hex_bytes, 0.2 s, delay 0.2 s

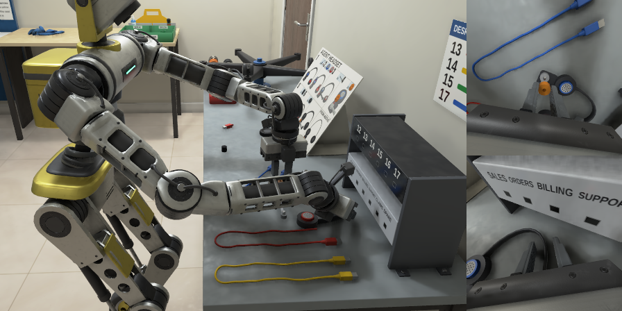R 292 598 864, 56 64 52, 69 -2 -72, 34. L 135 557 945, -1 100 0, 97 1 23, 22. Base. Camera 616, 1 46 89, 100 -1 0

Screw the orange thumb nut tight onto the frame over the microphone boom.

804802801800800800FFF800800800800800800FED800800800
